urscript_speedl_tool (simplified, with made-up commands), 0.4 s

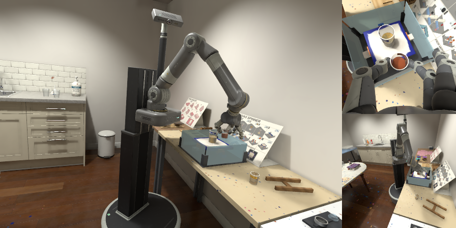R 370 311 1141, 5 80 60, 100 -2 -6, 35, tips 0 -30 176, 30 95 177, 0 28 178, -30 95 176. Base. Camera 516, 2 20 98, 99 -10 0

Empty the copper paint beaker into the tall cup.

speedl(in_tool([0.143, -0.096, 0.050, -0.10, -0.41, 0.16]), a=5)
rq_move(221)
set_thumb([0.000, 0.000, 0.000])
set_index([0.000, 0.000, 0.000])
set_middle([0.000, 0.000, 0.000])
set_ring([0.000, 0.000, 0.000])
set_base([0.000, 0.000, 0.000])
